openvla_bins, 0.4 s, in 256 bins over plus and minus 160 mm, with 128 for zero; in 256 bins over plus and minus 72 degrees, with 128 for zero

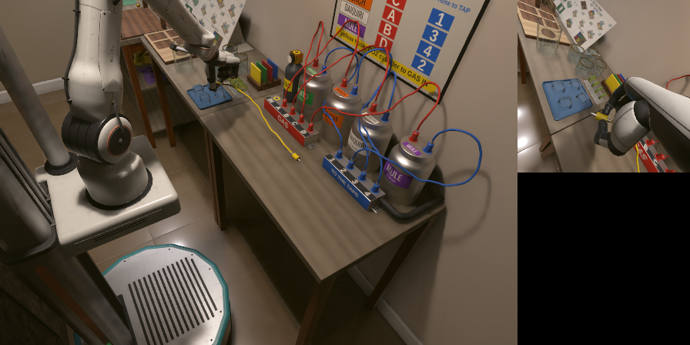R -153 -337 1322, -1 65 76, 41 -69 60, 2, tips 25 49 154, 26 81 156, 9 64 88, -14 62 79, -32 60 72. Base. Camera 866, 2 -69 -72

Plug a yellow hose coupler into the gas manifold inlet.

145 120 124 125 135 129 0 128 128 128 128 128 128 128 128 129 128 128 128 128 128 128 128 128 128
